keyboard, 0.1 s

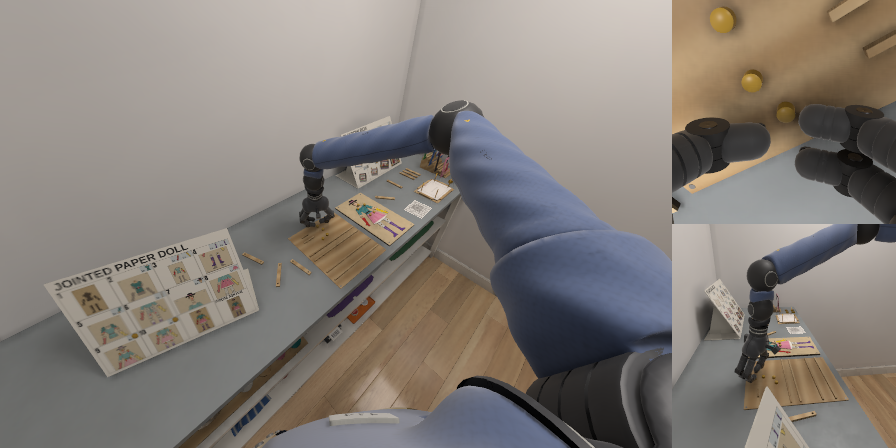R -88 717 754, -2 98 17, -99 0 -14, 16, tips 0 -20 159, 15 18 161, -15 18 160. Base. Camera 738, 0 69 72, 100 0 0

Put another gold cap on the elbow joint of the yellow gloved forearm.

> f3 w1
